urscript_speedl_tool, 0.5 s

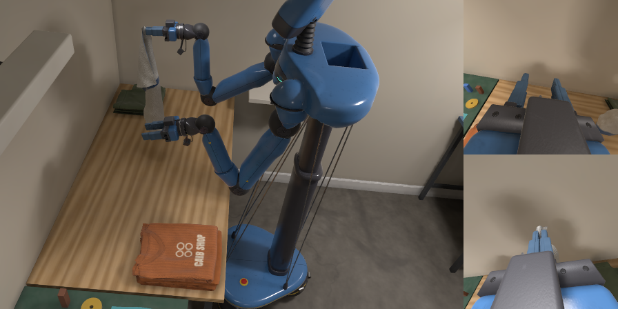R -283 757 1617, -99 10 4, 4 0 100, 5. L -226 944 1164, -97 26 3, 3 -1 100, 49. Base. Camera 1479, 7 66 75, 100 -10 0

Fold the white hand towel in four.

speedl(in_tool([0.000, -0.062, 0.024, -0.05, 0.00, 0.00]), a=5) # right
rq_move(237) # right
speedl(in_tool([-0.052, 0.078, 0.010, -0.14, 0.25, 0.01]), a=5) # left
rq_move(131) # left
set_base([0.000, 0.000, 0.000])
